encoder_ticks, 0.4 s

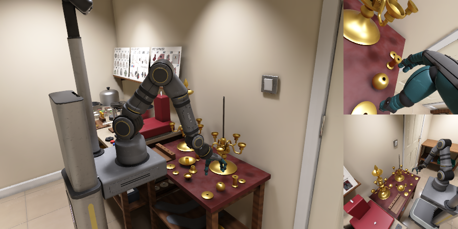R joints 49 30 11 136 -33 -21 10, 385 -168 116, 2 4 -100, 97 -25 0, 70, tips 13 -2 104, 20 81 106, 6 81 105. Torso joints 582. Base. Camera -271 -860 704, 51 80 -31, 83 -55 -6
2601,2388,2179,3591,1670,1804,2160,70,13,-2,104,20,81,106,6,81,105,582,0,0,2048

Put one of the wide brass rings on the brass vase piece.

2532,2574,2051,3597,1747,1606,2026,70,13,-2,104,20,81,106,6,81,105,583,0,0,2048
